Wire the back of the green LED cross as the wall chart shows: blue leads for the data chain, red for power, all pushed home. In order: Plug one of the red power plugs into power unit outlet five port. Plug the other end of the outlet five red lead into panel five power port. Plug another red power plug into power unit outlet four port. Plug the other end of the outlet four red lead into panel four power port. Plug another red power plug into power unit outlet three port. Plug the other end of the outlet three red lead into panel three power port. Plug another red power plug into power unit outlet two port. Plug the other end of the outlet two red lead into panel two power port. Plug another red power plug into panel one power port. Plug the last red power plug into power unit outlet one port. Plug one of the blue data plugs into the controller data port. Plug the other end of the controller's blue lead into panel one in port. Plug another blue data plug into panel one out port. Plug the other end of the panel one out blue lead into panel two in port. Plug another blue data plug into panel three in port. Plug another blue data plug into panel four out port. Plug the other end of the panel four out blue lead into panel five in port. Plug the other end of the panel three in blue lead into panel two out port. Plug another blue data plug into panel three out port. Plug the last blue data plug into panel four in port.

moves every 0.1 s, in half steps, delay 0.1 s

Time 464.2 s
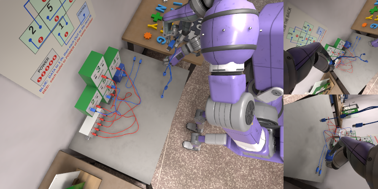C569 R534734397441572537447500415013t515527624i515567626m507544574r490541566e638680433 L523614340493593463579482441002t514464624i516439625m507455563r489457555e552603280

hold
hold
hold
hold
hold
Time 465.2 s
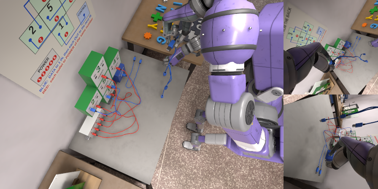C569 R534734397441572537447500415013t515527624i515567626m507544574r490541566e638680433 L523614340493593463579482441002t514464624i516439625m507455563r489457555e552603280

hold
hold
hold
hold
hold
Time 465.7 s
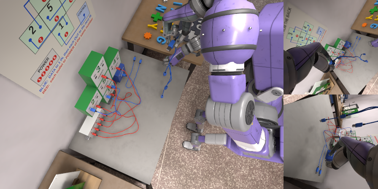C569 R534734397441572537447500415013t515527624i515567626m507544574r490541566e638680433 L523614340493593463579482441002t514464624i516439625m507455563r489457555e552603280

hold
hold
hold
hold
hold
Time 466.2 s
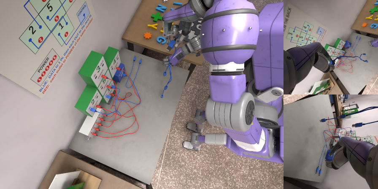C569 R534734397441572537447500415013t515527624i515567626m507544574r490541566e638680433 L523614340493593463579482441002t514464624i516439625m507455563r489457555e552603280

hold
hold
hold
hold
hold
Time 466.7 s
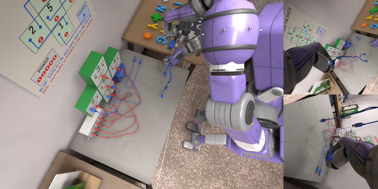C569 R534734397441572537447500415013t515527624i515567626m507544574r490541566e638680433 L523614340493593463579482441002t514464624i516439625m507455563r489457555e552603280

hold
hold
hold
hold
hold
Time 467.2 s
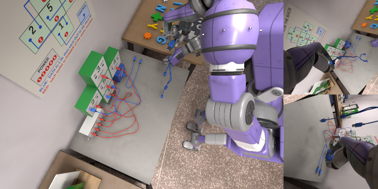C569 R534734397441572537447500415013t515527624i515567626m507544574r490541566e638680433 L523614340493593463579482441002t514464624i516439625m507455563r489457555e552603280

hold
hold
hold
hold
hold
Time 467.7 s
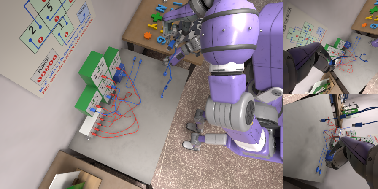C569 R534734397441572537447500415013t515527624i515567626m507544574r490541566e638680433 L523614340493593463579482441002t514464624i516439625m507455563r489457555e552603280

hold
hold
hold
R493484497494506489500t500497500i500502500
R487466496485510476500t500496500i500503500
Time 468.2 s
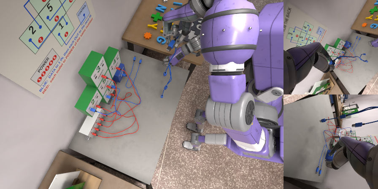C569 R534734397442573537446500416013t515527624i515567626m507544574r490541566e638680433 L523614340493593463579482441002t514464624i516439625m507455563r489457555e552603280

R478448494475514466500
R476438493467516458500
R474432491464516454500
R476434491463516457500
R476434491461518457500
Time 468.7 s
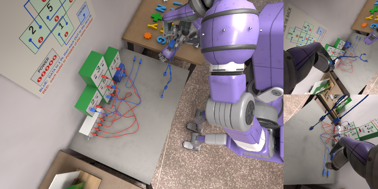C569 R530720395475595521435500424018t515523624i515570626m507544574r490541566e625682433 L523614340493593463579482441002t514464624i516439625m507455563r489457555e552602280

R474434493461518457500
R474438495459516459500
R476440495458518462500
R482448489460518465500
R484458481463516469500
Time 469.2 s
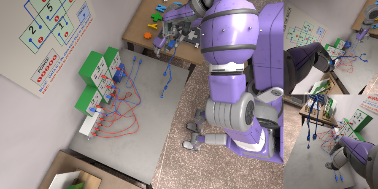C569 R525704392512598485424499435019t515523624i515570626m507544574r490541566e605683429 L523614340493593463579482441002t514464624i516439625m507455563r489457555e552602280

R489472467466514474500
R495486456471514479500
R498494449474514481500
R499496447474514483500
R500496449474514485500e502512498
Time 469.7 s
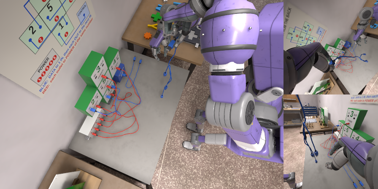C569 R523698380529585456416500446019t515523624i515570626m507544574r490541566e597684425 L523614340493593463579482441002t514464624i516439625m507455563r489457555e552603280

R500498451477512486500
R501498463482510491500
R501498473487506495500
hold
hold
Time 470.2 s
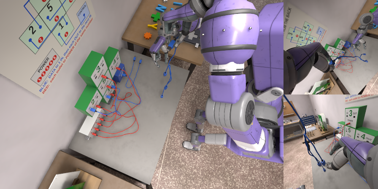C569 R524696370532574440412500453019t515523624i515570626m507544574r490541566e598687424 L523614340493593463579482441002t514464624i516439625m507455563r489457555e552603280

hold
hold
hold
hold
hold
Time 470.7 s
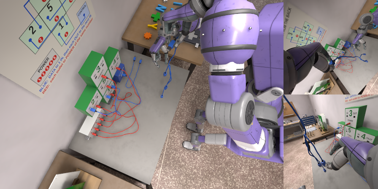C569 R524697370531574440412500453019t515523624i515570626m507544574r490541566e598688424 L523614340493593463579482441002t514464624i516439625m507455563r489457555e552603280

hold
hold
hold
hold
hold
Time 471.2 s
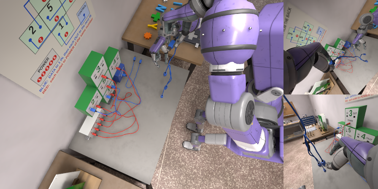C569 R524697370531574440412500453019t515523624i515570626m507544574r490541566e598688424 L523614340493593463579482441002t514464624i516439625m507455563r489457555e552603280

hold
hold
hold
hold
hold
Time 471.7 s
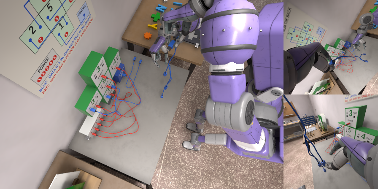C569 R524697370531574440412500453019t515523624i515570626m507544574r490541566e598688424 L523614340493593463579482441002t514464624i516439625m507455563r489457555e552603280

hold
hold
hold
hold
hold
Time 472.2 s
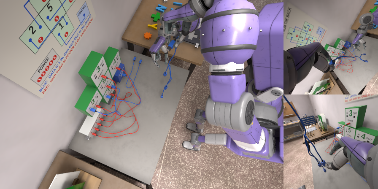C569 R524697370531574440412500453019t515523624i515570626m507544574r490541566e598688424 L523614340493593463579482441002t514464624i516439625m507455563r489457555e552603280

hold
hold
hold
hold
hold
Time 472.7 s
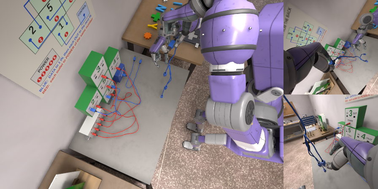C569 R524697370531574440412500453019t515523624i515570626m507544574r490541566e598688424 L523614340493593463579482441002t514464624i516439625m507455563r489457555e552603280

hold
hold
hold
hold
hold
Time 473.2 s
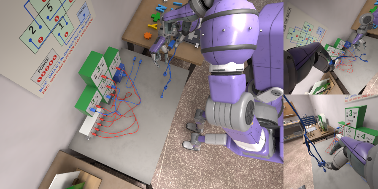C569 R524697370531574440412500453019t515523624i515570626m507544574r490541566e598688424 L523614340493593463579482441002t514464624i516439625m507455563r489457555e552603280

hold
hold
hold
hold
hold
